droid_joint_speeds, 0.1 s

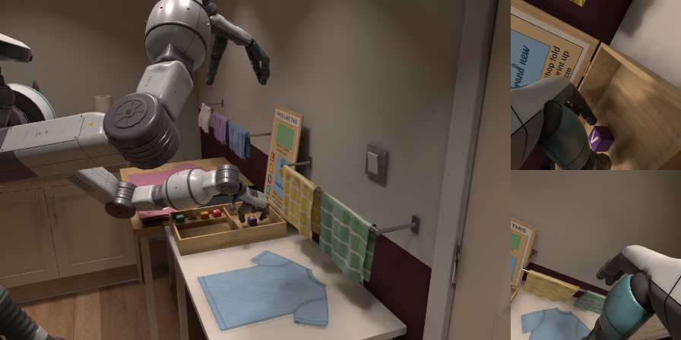R joints 120 20 -53 94 61 -114 58, 726 4 1416, 0 0 -100, 100 0 0, 119, tips 21 -14 152, 30 130 154, 6 130 155. L joints 54 26 -25 92 -5 -89 16, 805 357 838, -9 50 -86, -99 -15 2, 34, tips 21 -20 154, 22 -96 155, 9 -54 93. Torso joints 477. Base. Camera 626 -1180 1543, 12 94 -31, 99 -13 -1

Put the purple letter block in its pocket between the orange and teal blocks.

[0.00, 0.01, 0.00, 0.00, 0.00, 0.00, 0.00, 0.00, 0.000, 0.000, 0.000, 0.000, 0.000, 0.000, 0.000, 0.000, 0.000, -0.06, 0.17, 0.05, 0.12, 0.48, 0.29, -0.45, 0.72, 0.000, 0.000, 0.000, 0.000, 0.000, 0.000, 0.000, 0.000, 0.000, 0.001, 0.000, 0.000, 0.00]
